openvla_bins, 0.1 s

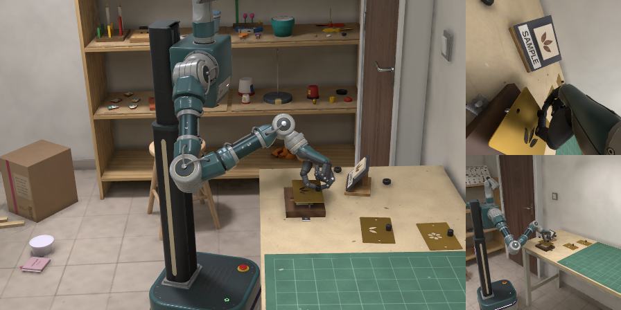R 259 107 2005, 1 99 -13, 100 -2 -5, 3, tips 18 33 106, 19 58 109, 6 45 63, -10 42 56, -22 42 51. Base. Camera 960, -4 -92 -40

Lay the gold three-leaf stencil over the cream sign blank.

128 130 129 127 128 127 0 128 128 128 128 128 128 128 128 128 128 128 128 128 128 128 128 128 128
